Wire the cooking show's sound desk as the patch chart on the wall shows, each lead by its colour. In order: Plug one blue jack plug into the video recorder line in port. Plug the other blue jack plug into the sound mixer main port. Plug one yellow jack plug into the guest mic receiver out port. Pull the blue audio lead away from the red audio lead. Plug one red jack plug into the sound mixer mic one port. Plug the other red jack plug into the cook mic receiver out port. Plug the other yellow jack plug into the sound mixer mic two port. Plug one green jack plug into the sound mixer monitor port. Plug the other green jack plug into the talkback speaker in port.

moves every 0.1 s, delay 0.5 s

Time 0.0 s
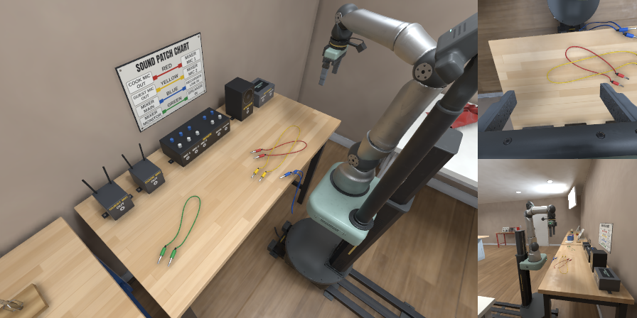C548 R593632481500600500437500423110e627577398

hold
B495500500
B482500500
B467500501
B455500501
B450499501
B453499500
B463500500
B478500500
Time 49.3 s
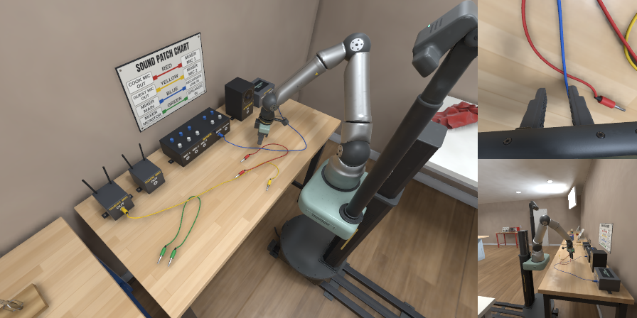C548 R526708467480598503486500401030e610595471

R496494499501500508500
R498497500
R499499499500500501500
R500500501
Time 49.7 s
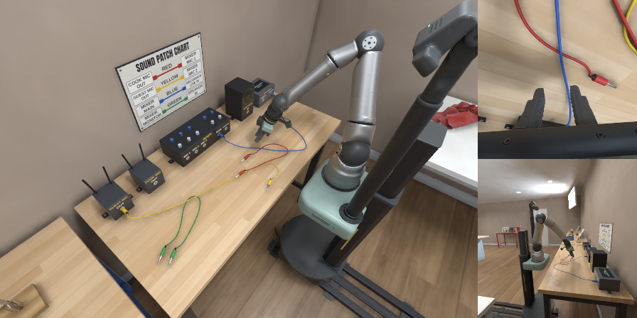C548 R522703466458590506487500401033e614589463

hold
hold
R499500501500499500500
R496500501501498501500
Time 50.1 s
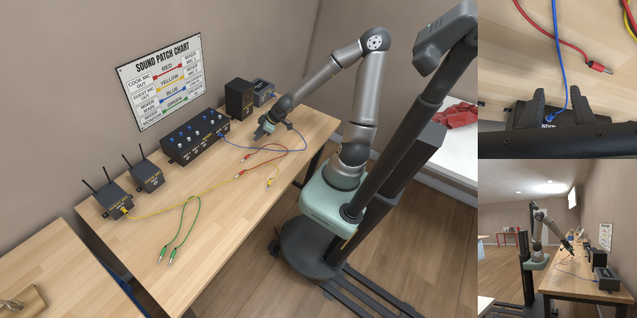C548 R520701466449586507487500401033e614587458

R492500502502497503500
R488501501502495504500
R486501502502493504500
R484501501503491505500
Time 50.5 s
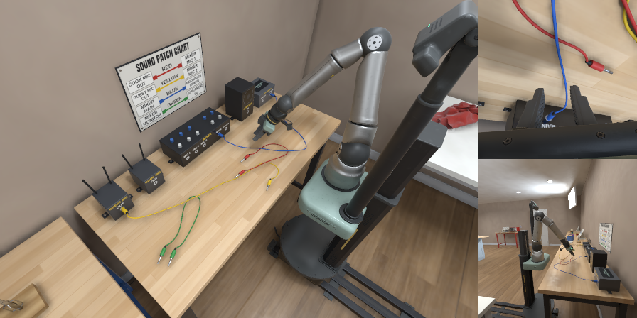C548 R520701466449586506487500401033e614587458

R482501499504489506500
R482500496503487505500e483501498
R484501494502485504500e486504503
R487503492502483504500e481501497
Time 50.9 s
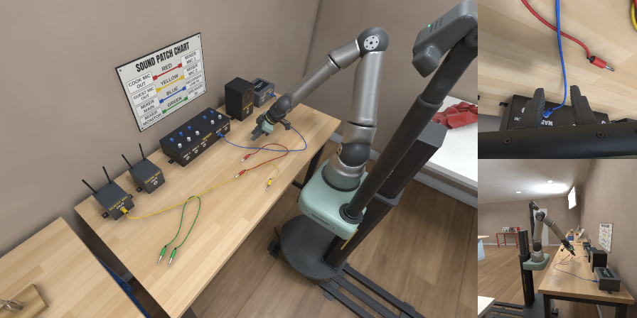C548 R516701467445583505494502400033e610587459

R489503487502482502500e479499492
R495503488502481500500e480499490
R500504487501481499500e481499489
R504505487501482497500e482499489
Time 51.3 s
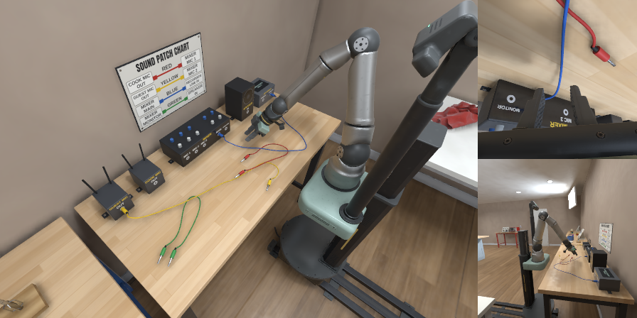C548 R508702466438578497512506401033e601587457

R509505489501483495500e484499488
R512504491500483494500e486500488
R514504492500485493500e488500489
R514503495501488493500e491499490
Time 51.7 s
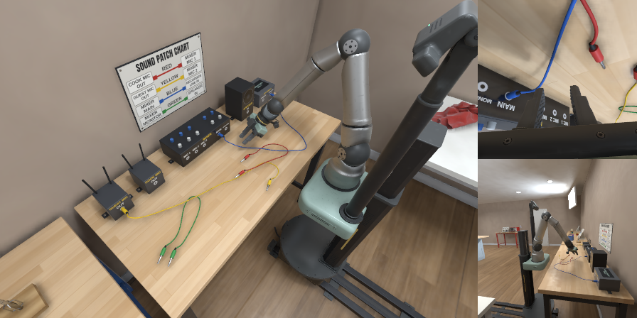C548 R505704460439577482540510409033e592587453

R514502497501490493500e492499491
R512502498501492494500e494499493
R508501499501495496500e496500495
R505500500500497498500
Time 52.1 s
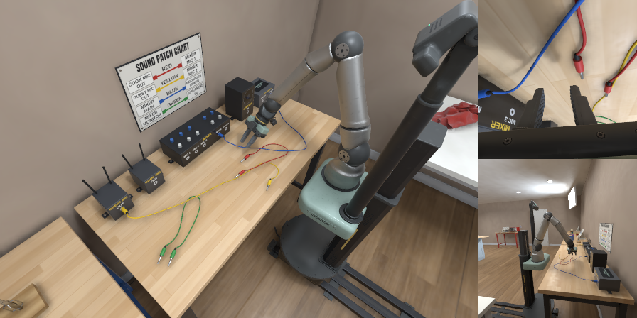C548 R509706456452582468563506423033e586586448

R502500500
hold
hold
hold
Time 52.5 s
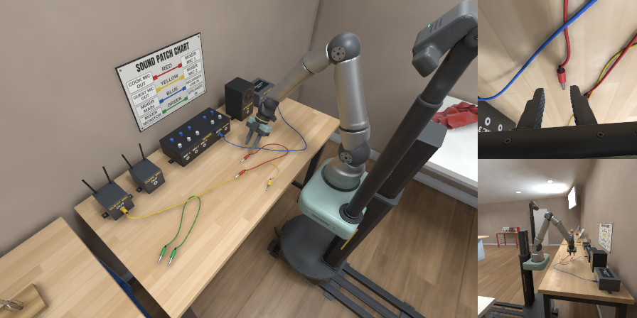C548 R515706454465586463574501432033e584586444

R496509496
R493518492500500499500
R492521490
R492520491501500500500
R493517493
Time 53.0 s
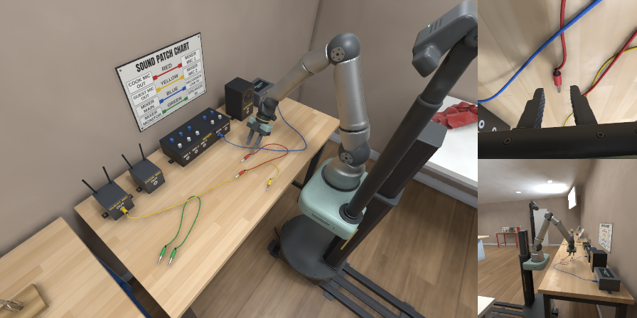C548 R516706454466586462575500434033e584586444

R495513495
R498507497
hold
hold
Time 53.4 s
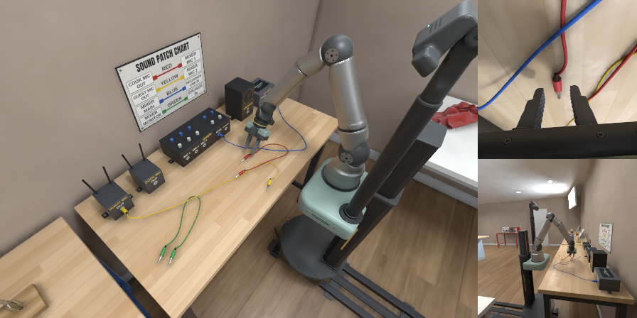C548 R513714451467587463575500434033e578590448

R500500500500500500467
hold
hold
hold
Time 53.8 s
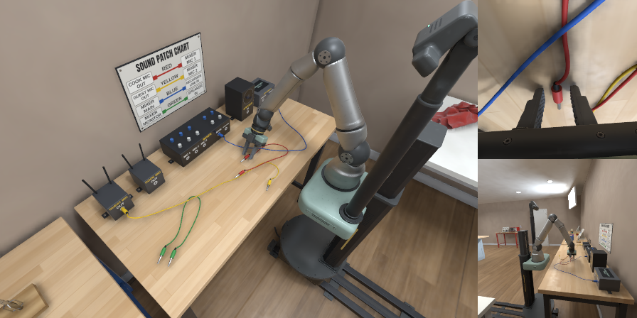C548 R511719449467587463575500434033e575592450

R500498500
R499492500
R498485500
R496480499
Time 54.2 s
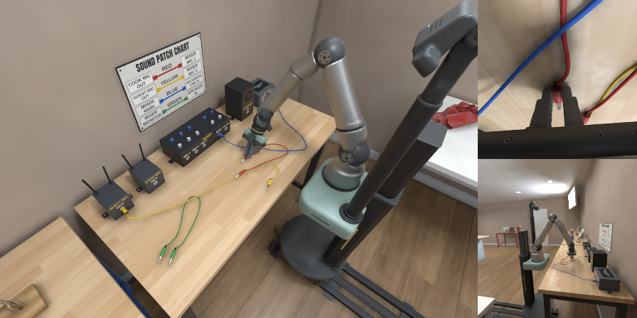C548 R511719449467587463575500434012e575592450

R493478499
R492480499
R493485499
R496492499
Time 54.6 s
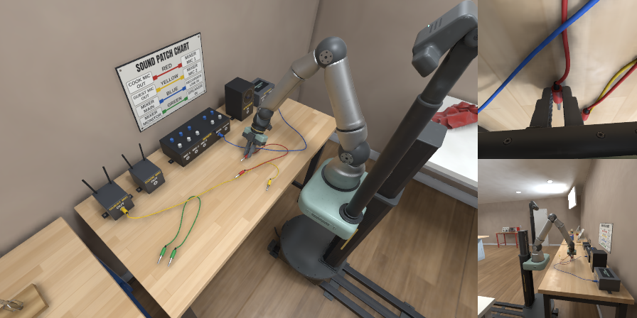C548 R511715449467587463575500434012e577590448

hold
hold
hold
hold
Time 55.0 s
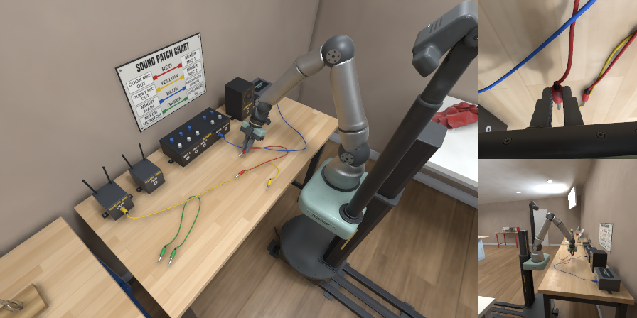C548 R508707448467587463575500434012e580587443

R495499497500504500500
R489497494500509500500
R484495490500513500500
R480494488500516500500
R479494487500518500500
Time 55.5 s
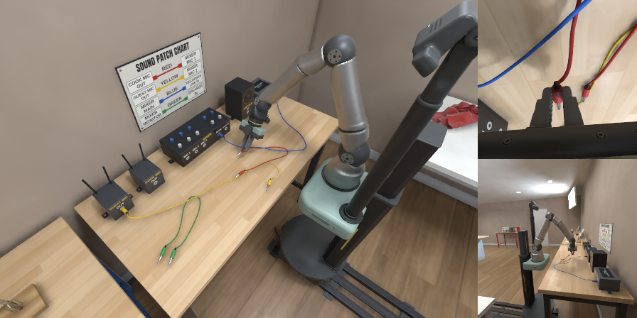C548 R507706448467587463575500434012e580587443

R479494487500519500500
R479494488500518499500
R478494488500518499500
R479495488500518500500
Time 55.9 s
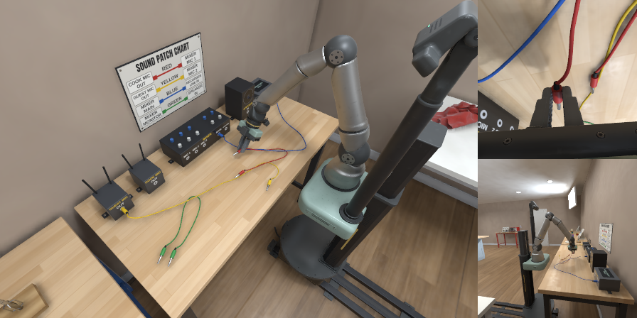C548 R501704444461587470561500421012e580586439

R479496487500518500500
R479497487500518500500
R479498487500518500500
R480499488500519499500
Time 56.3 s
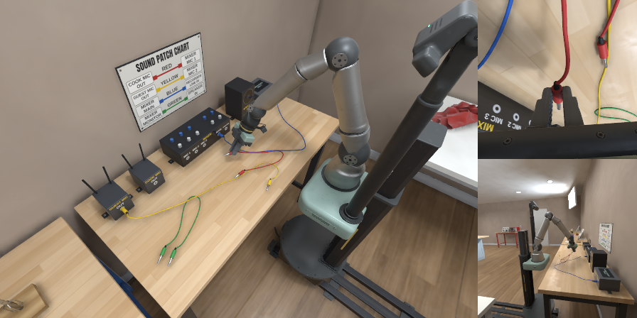C548 R491702439455588482536499407012e578585432

R480500488500519499500
R480501487500519500500
R480502488500518500500
R480502487501518499500
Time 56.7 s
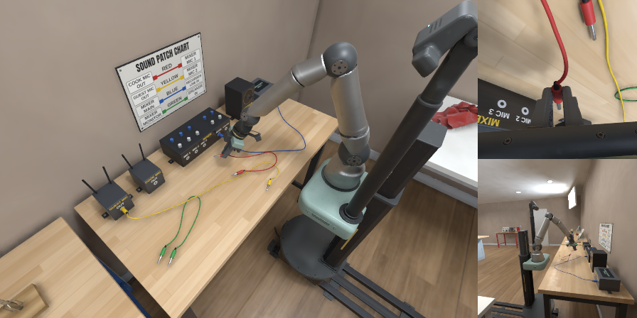C548 R483700434452588493512499401012e575585425

R480502487501519499500
R480503489500518500500e483524453
R480507494500518500500e482527460
R480512500500516500500e478529471
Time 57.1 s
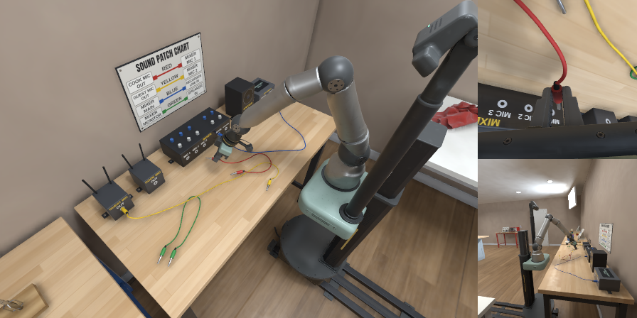C548 R473701427454588508481499402012e566589404

R480517507500514500500e476530480
R482518511500512500500e477527489
R486516512500509500500
R493509507
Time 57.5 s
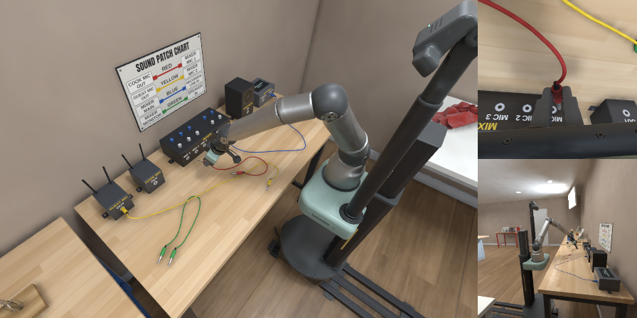C548 R464702423459589521454500411012e559600384

R498503502500501501500
hold
hold
hold
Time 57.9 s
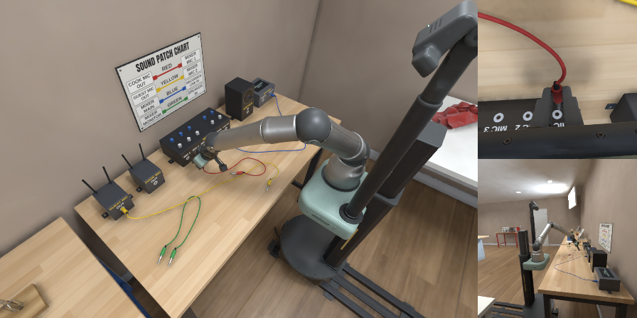C548 R456710427464589528438500421012e549612378

R496499505
R492499510
R491500510501500499500
R492500508
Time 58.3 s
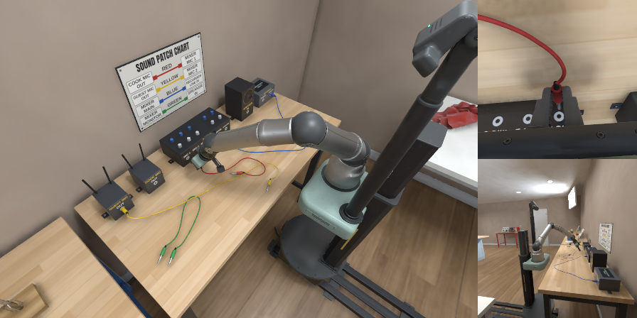C548 R456710427463588529437499422012e548612378

R492500506
R492500507
R492500507
R491500508
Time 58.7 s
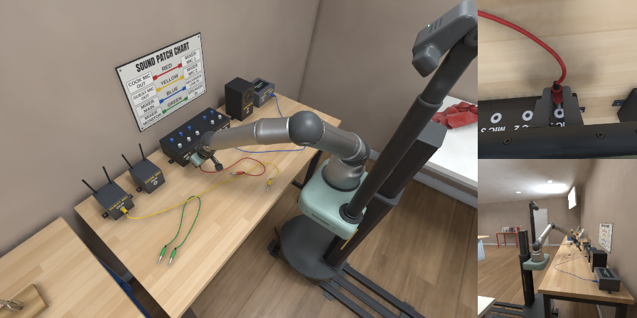C548 R453710430464589529437500422012e547613380

R490500509
R489500510
R488500510
R487500511
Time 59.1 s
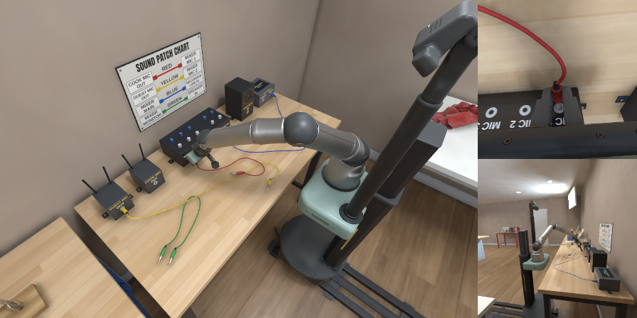C548 R449710433464589529438501422012e543616382

hold
R495499505
hold
hold
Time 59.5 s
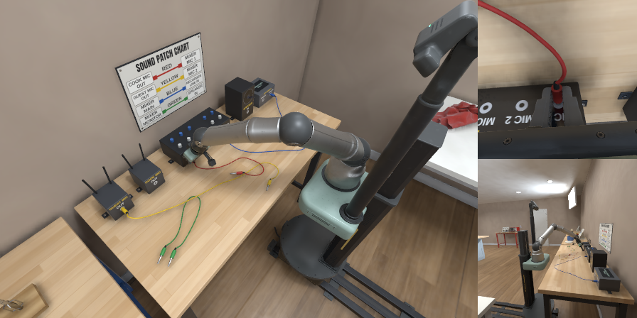C548 R446710436465589529437501422012e540618385

hold
R498499502
R501499500
hold
R501499500
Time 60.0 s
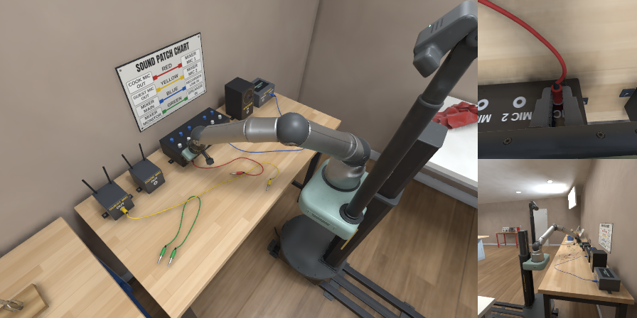C548 R445710437465589529438501422012e539619386

hold
hold
R501499500500501501516
hold
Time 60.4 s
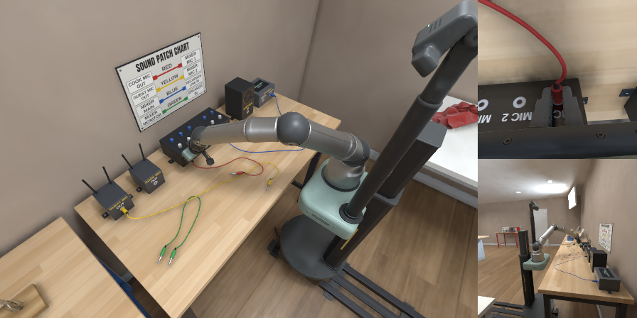C548 R445711437464589529438501422012e540619386

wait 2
R502495498
R506485495
R513477491500498500500
R520473489500496500500
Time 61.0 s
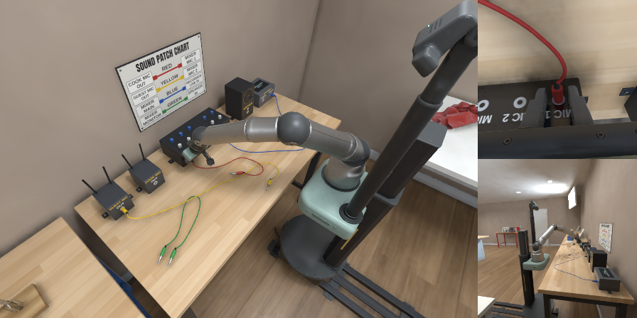C548 R445710437464588529437500422028e540618385

R528477490500493500503
R538487492500487500500e534465507
R544496493500484500500e537462517
R546500493501483500500
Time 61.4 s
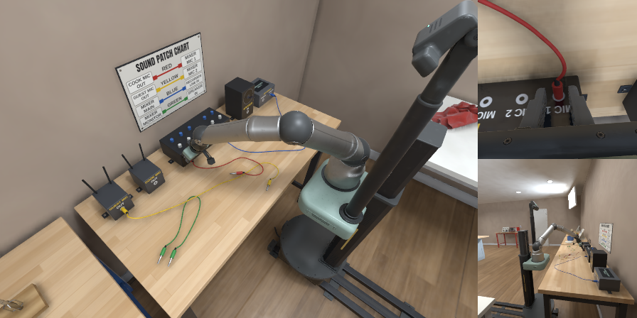C548 R447706435463588529437500422028e544613384

R546503493500482500500
R547506493500482500500
R543507495500483501500
R536507494500486500503
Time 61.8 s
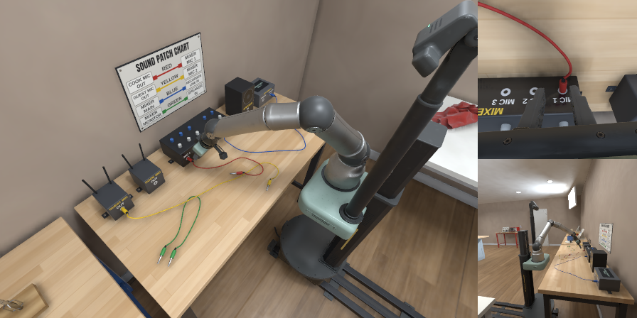C548 R462698431459588523450500413031e559598388

R532507495500488500500
R528507495500489500500
R522505498500492500500
R517504497499493500500
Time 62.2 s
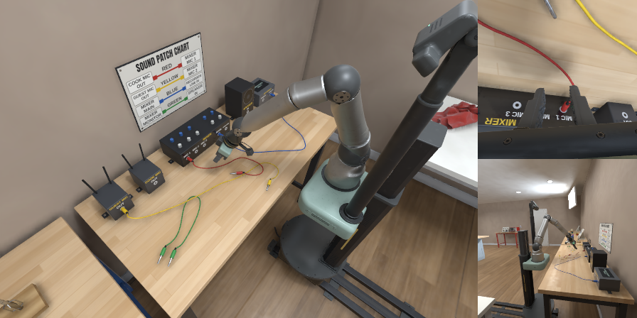C548 R482700428453587512476500403031e574585405

R515505497499494500500
R516505499500494500500
R516504497500493500500
R516504498500494500500
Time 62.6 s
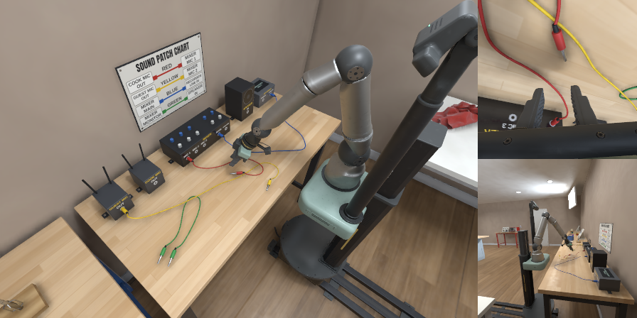C548 R496702427451587504493500400034e582581417

R516505498500494500500
R513504497500495500500
R507502499499497500500
hold
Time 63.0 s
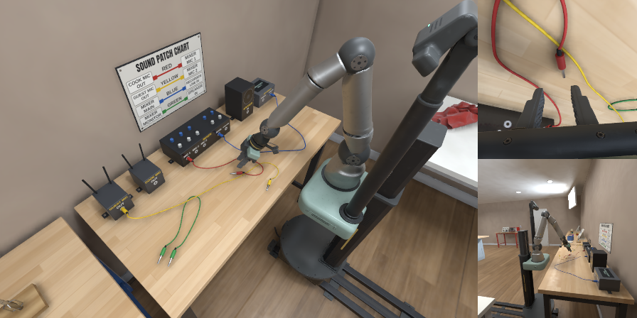C548 R503704426450587499503500400034e587581426

hold
hold
R495508499500501500495
R490517499501502500494e477511515
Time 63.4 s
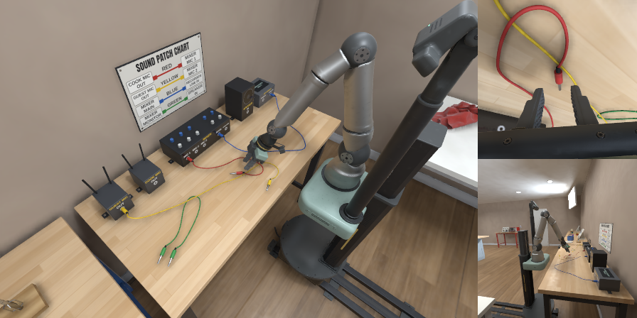C548 R509706425450587495511501401034e590581432

R488521499e474514519
R489519499500501500500
R490515498
R492512499
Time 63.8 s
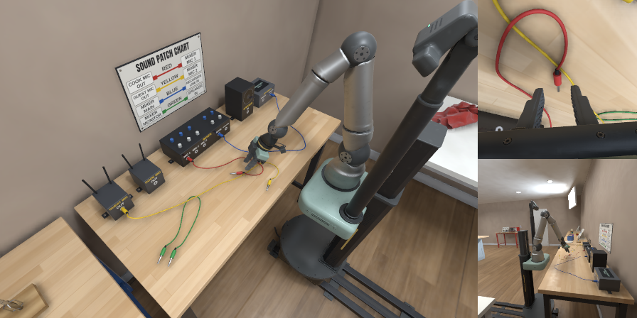C548 R509706425450587494512500401034e588582434

R496507500
hold
hold
R501500500500501500471
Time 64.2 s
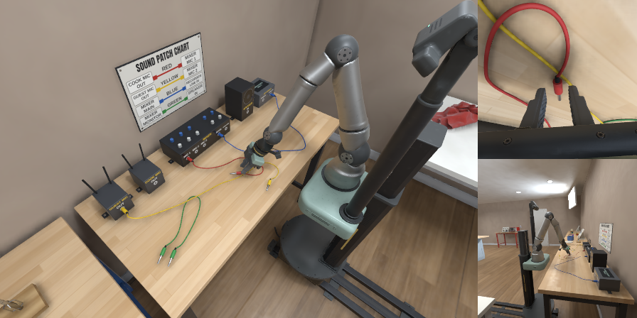C548 R504715424451587495510500400028e577588442

hold
hold
hold
R500498500
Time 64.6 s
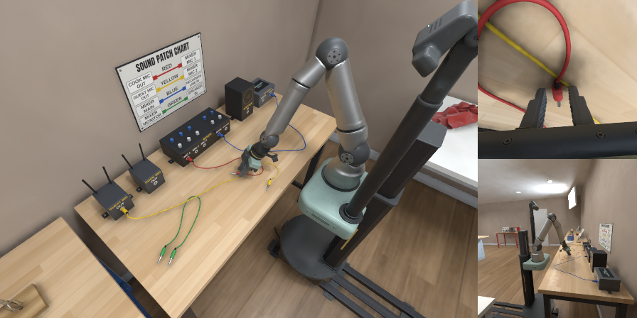C548 R502718424450587495510500400028e575589443

R499492500
R498485501
R496480501
R494478502
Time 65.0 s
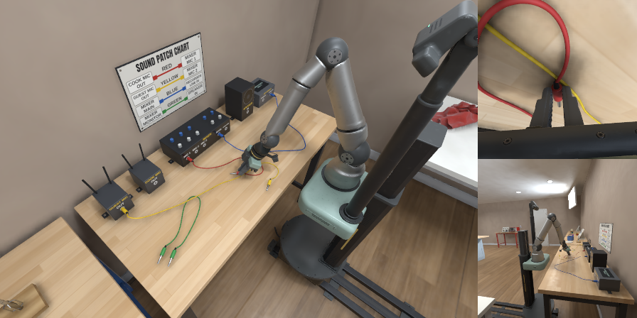C548 R503718424450587496509500400012e575589443

R492480501
R493485501
R496491501
hold
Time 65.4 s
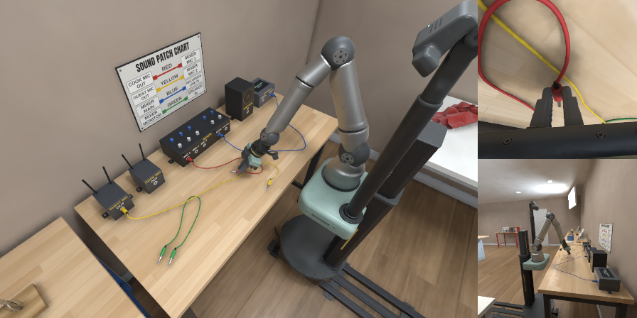C548 R502712424450587496509500400012e579585436

hold
hold
hold
R490498494499502501500
